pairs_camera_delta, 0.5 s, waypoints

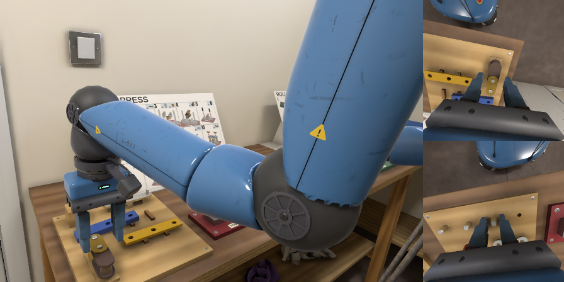R 245 154 816, -8 95 30, -79 13 -60, 27. L -191 167 489, -8 95 30, -79 13 -60, 45. Base. Camera 1204, 7 -95 -30

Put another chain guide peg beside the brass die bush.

R: position x=-1 y=+3 z=+1 rotation rx=+0.1 ry=+0.0 rz=+0.1 grip=-27 | base forward=+0 left=+0 turn_left=+0.0
